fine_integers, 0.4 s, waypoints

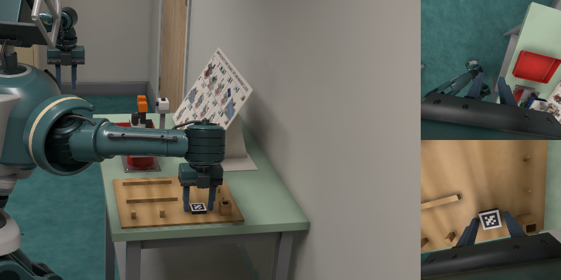R 410 -278 15, 0 0 -100, 86 -51 0, 56. L 364 301 187, -1 -1 -100, 86 -50 -1, 32. Base. Camera -681 -1425 930, 64 65 -41, 74 -67 7
40968,-27848,1461,-27276,-15493,-1,5597,36391,30088,18688,27236,15635,-196,3244,0,0,0

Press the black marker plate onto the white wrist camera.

40980,-27842,1500,-27278,-15493,-20,555,36445,30032,18701,27241,15633,-199,3245,9,32,0
